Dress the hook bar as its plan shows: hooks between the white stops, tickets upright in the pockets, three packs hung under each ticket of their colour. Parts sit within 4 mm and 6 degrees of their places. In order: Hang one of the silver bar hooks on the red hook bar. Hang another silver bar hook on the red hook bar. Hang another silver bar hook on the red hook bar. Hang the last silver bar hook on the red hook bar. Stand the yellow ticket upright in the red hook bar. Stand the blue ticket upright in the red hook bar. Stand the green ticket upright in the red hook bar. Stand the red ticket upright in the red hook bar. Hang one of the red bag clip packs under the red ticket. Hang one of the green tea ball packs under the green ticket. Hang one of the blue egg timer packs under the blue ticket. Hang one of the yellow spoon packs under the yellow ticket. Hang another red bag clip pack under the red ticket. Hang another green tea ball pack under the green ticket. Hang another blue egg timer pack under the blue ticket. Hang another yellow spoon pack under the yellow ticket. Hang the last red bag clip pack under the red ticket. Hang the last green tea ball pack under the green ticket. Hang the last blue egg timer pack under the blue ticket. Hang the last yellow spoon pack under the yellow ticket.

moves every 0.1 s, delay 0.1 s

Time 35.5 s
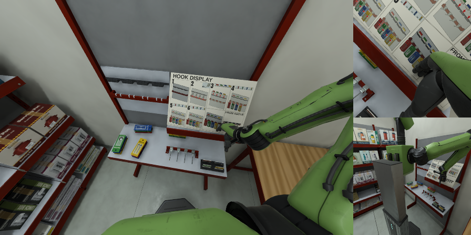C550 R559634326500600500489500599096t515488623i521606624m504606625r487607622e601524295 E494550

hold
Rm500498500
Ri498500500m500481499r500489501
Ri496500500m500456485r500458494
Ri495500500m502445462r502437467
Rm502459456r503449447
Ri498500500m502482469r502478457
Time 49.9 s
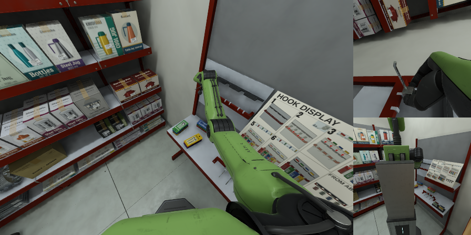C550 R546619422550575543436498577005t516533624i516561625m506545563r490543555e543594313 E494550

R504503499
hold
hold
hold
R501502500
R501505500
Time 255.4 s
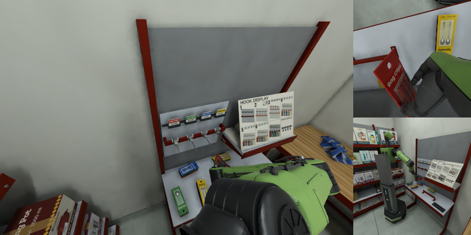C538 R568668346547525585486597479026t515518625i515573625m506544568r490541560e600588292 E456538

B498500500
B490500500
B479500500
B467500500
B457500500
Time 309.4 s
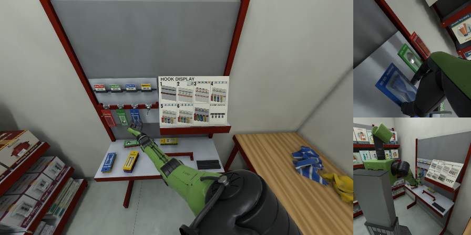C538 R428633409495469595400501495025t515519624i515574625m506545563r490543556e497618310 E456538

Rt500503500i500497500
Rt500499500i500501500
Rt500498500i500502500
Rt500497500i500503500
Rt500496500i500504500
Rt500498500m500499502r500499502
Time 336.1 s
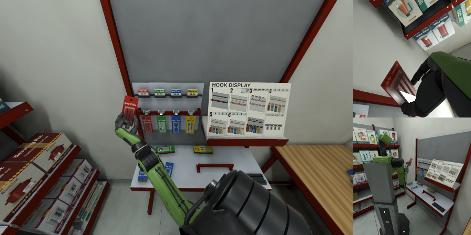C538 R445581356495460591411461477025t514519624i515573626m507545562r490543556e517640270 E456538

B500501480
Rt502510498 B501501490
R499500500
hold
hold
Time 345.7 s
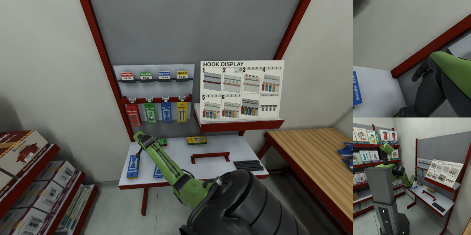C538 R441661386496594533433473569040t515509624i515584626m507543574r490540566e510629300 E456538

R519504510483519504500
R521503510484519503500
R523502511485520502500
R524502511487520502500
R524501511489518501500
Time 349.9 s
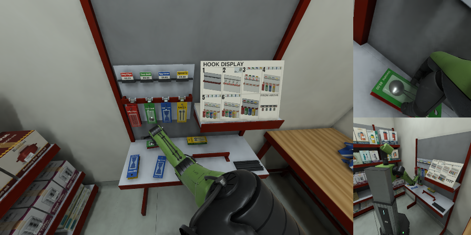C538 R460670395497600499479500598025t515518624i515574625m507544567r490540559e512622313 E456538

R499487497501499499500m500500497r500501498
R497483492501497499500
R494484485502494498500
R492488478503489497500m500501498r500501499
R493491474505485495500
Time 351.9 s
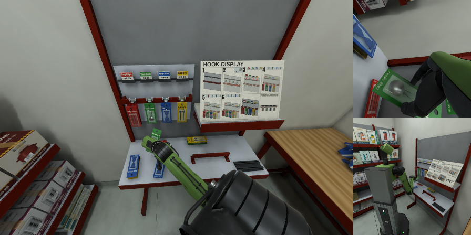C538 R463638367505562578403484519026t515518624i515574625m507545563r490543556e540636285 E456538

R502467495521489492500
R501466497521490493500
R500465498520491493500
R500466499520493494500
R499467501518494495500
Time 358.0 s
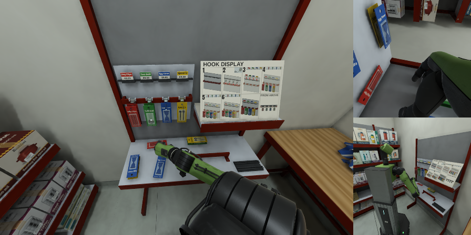C538 R483636358500551586400496502040t515509624i515584626m507543574r490540566e572623287 E456538

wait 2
R500500500
B500500501
B500500507
B501500520
B502500535
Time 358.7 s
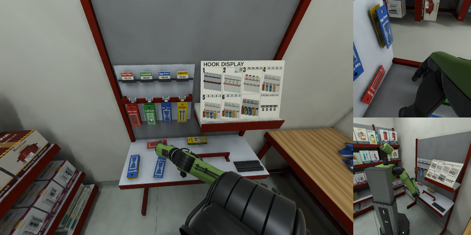C538 R483637357500551586400496503040t515509624i515584626m507543574r490540566e572623288 E456538

R498500500 B503500548
B504500558
B504500567
B504500572
R499500499 B505500575
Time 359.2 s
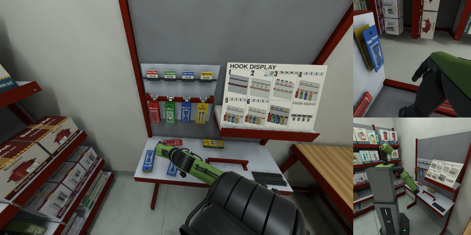C538 R483637357500551586400496503040t515509624i515584626m507543574r490540566e570623289 E456538

B505500575
B504500572
B504500566
B504500557
B503500547
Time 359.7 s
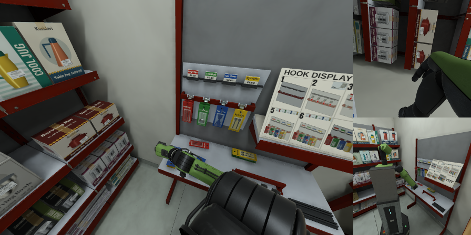C538 R483637357501551586400496503040t515509624i515584626m507543574r490540566e570624288 E456538

R501500500 B502500534
B501500520
hold
R502500500
hold
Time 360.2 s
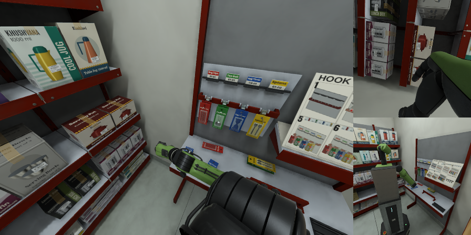C538 R483637357501551586400496503040t515509624i515584626m507543574r490540566e573623287 E456538

R500500500
hold
hold
hold
R503503501499501500500
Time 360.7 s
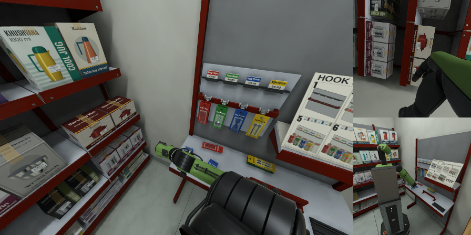C538 R483637357500552586400496503040t515509624i515584626m507543574r490540566e573623287 E456538

R507508502497502500500
R513516504493505501500
R520522505490508501500
R527527507488510501500
R533530507487512501500
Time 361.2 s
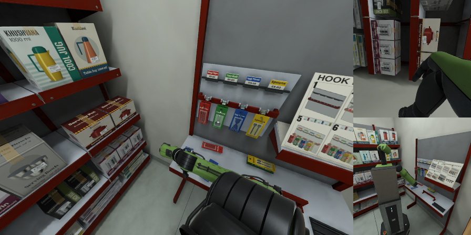C538 R494648360510565576401496516040t515509624i515584626m507543574r490540566e579617290 E456538

R536530508488513501500
R536528508489513501500
R533523506490512501500
R528519504492511501500
R520514502495508500500
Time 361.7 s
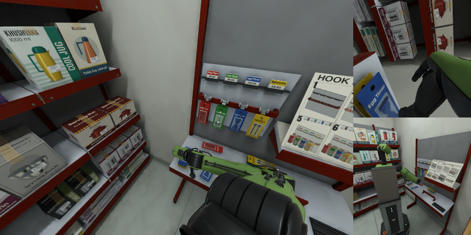C538 R510660362522577560407499536040t515509624i515584626m507543574r490540566e587607294 E456538

R514509501497505499500
R507504501498503499500
hold
R500500499500500500500
hold
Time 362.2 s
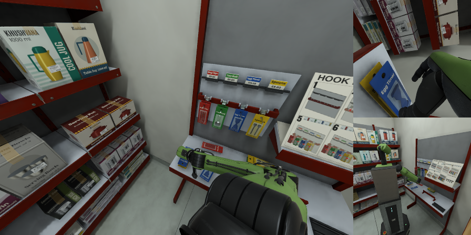C538 R514663363526578557409501541040t515509624i515584626m507543574r490540566e588605295 E456538

R500500500
R501504503
R502508506
R503511508
R504512510501500500500
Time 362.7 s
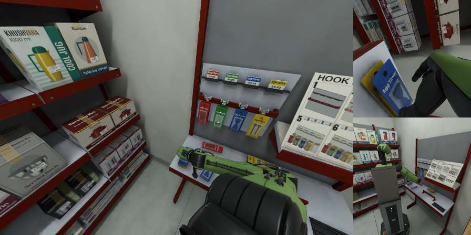C538 R515666365526578557409500541040t515509624i515584626m507543574r490540566e587607294 E456538

R504511509
R503508506
R502506504
R501505504
hold
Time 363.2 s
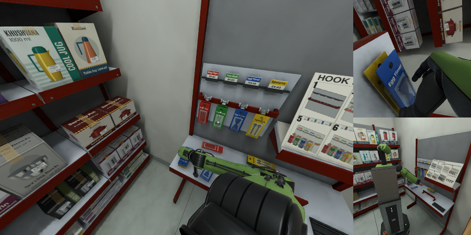C538 R517671368526577558409500541040t515509624i515584626m507543574r490540566e585610293 E456538

R500501501
R500500500500500500500
Rt500505500i501496500
hold
Rt500505500i500495500
Rt500504500i500495500
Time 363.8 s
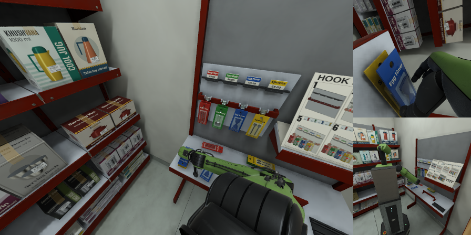C538 R517671368526577558409500541033t515513624i515580626m507543574r490540566e585610293 E456538

Rt500503500i500495500
Rt500503500i500495500
Rt500504500i500495500
Rt500504500i500494500
Rt500504500i500499500
Rt500502500i500497499
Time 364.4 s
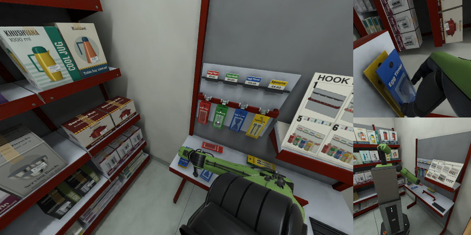C538 R517671368526577558409500541026t515518624i515574626m507543574r490540566e585610293 E456538

Rt501506499i501492498m500500498r500500498
Rt501510499i501488498m500500497r500500497
Rm500500497
Rm500500497r500500497
Rt501509499i501491499m500500497r500500497
Rt501505499i501494499m500500497r500500497
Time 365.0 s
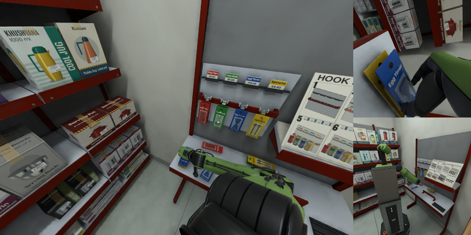C538 R517671368526577558409500541025t515518625i515573625m507543570r490540562e585610293 E456538

Rt501504499i501495499m500500497r500500497
R500497500m500501498r500501498
R500493500
R499486499500501501500t500506499r500501500
R497480497499502502500t500507499i501494499
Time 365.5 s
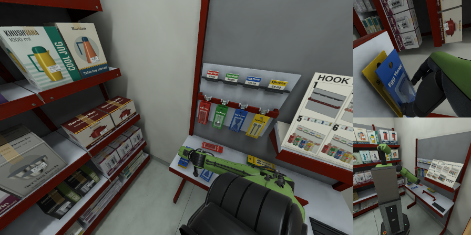C538 R517669368526577558409500541026t515517624i515573625m507544566r490541559e586607295 E456538

R494477495498505505500t500508499i501493499r500501500
R491477492497509508500t500508499i501491499m500500499r500501499
R490479490495513511500t500509499m500500498r500501498
R491483488494516513500t500510499i500489498m500500497
R492486487493518514500t500509499i500491498r500501498
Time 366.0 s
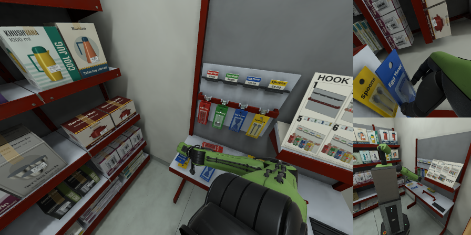C538 R513658364523584549417490555026t515518624i516573626m507544565r490542558e588601299 E456538

R494488487493519515500t500505500i500494499m500500499
R495489489493519515500i501496499m500500502r500499501
R496490490494519514500i501495499m500500503r500499502
R496490490494520514500i501496499r500499503
R497490491495520514500m500500502
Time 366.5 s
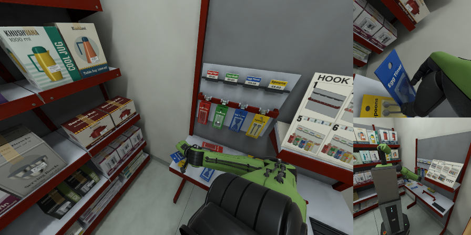C538 R510652357513594531446480582026t515518625i515573625m507544566r490542558e587603299 E456538

R498490492495520514500
R498490493496520514500t500505499
R499490494496520514500i500494499
R500490494497519513500t501506499i501493499
R500491495498516510500t501507499i501492499m500500499r500500499
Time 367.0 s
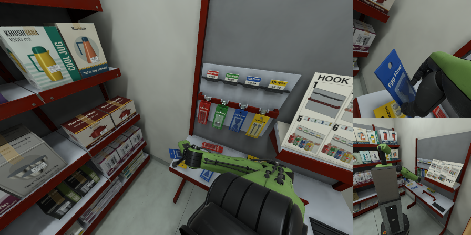C538 R509647353497598521485479597026t515518624i515573625m507544567r490542560e586605299 E456538

R500493497498512508500t501508499i501491499m500500498r500500498
R500496498499508505500t501509499m500500497r500501498
Rt501511498i501490498r500501498
Rt501507499i501493499
Rt500504499i500495499
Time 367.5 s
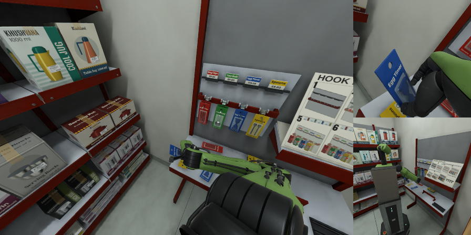C538 R508644352490598520503480598025t515518624i515573626m507544564r490543557e585606298 E456538

Rm500500502r500499502
B503500504
Rt500505500m500500503r500499502 B514500514
Rt500507500 B528501528
R496501503t500508499i501494499m499500500 B542502542
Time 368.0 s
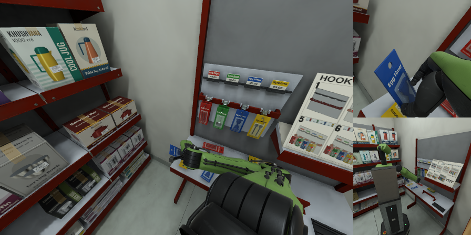C538 R508644352490597520503480598026t515517624i514573625m507544567r490542559e583606300 E456538

Rt500507499i501495499m500500499 B552502553
Rt500505499 B558503558
R498500499m500500501 B561503562
Rr500500501 B559503559
Rt501506499i501494499 B553503553
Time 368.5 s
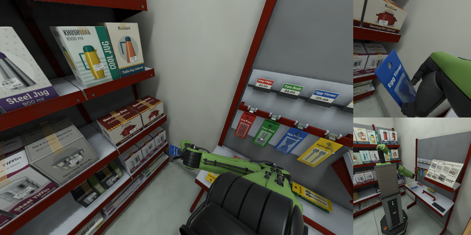C538 R508644352490598520503481598026t514518624i515573625m506544567r490542559e580607302 E456538

Rt501508499i501493499m500500499r500500499 B543502544
R502499498t501509499i501492499m500500498 B531501530
Ri501491499m500500497r500501498 B517501515
R504498497t501510499i501489499m500500497r500501498 B508501500
Ri501489498m500501498 B509500484
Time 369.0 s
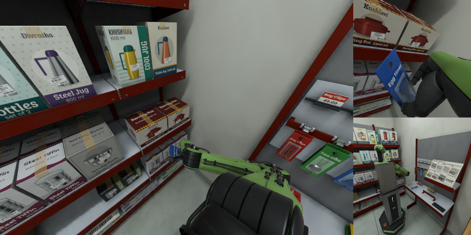C538 R509645352491598519503481598025t515518624i515573626m506544565r490542558e586607297 E456538

Rt501507499i501493498 B518500468
R499501502t500504500i500496499m500500501r500500501 B528499454
R498502503m500499502r500499502 B536499442
Rt500505499i500495499m500499503 B541498433
R501500500 B545497427
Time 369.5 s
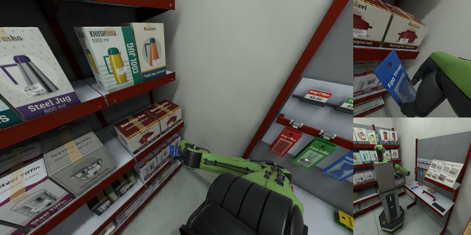C538 R509645352490598520503480598026t515518625i515573625m506544565r490542558e586606298 E456538

Rm500500502r500500501 B546497425
Ri501495500 B545497428
Rt500506499i501494499 B542497433
Rt500507499i501492499m500500499r500500499 B536498442
Rt500508499m500500498 B529499454
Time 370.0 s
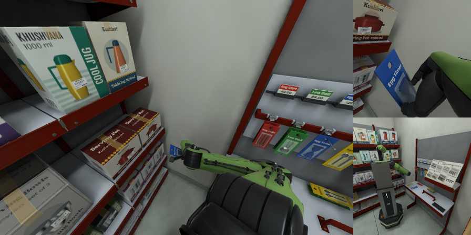C538 R509645352490598520503480598026t515518624i515573625m506544567r490542559e586606298 E456538

Rt501510499i501491499m500500497r500501498 B520499468
Ri501490498r500501498 B511499482
R500499499t501510499m500501498 B503500493
R499499499t500506500i501492499 B500500492
Rt500504500i501495500m500500501r500500501 B499500481
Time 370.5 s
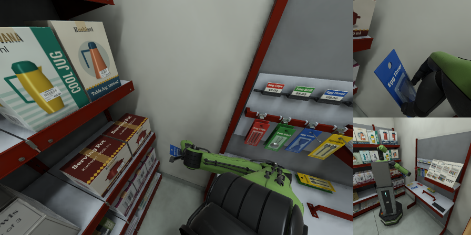C538 R509645352490598520503480598026t515518624i514573625m506545564r490543557e586606298 E456538

R500499500m500499502r500499502 B500500469
R501500500t501505499i501496499m500499503 B500500459
Rr500499502 B500500450
R501500499 B500500442
R501499499 B500500435
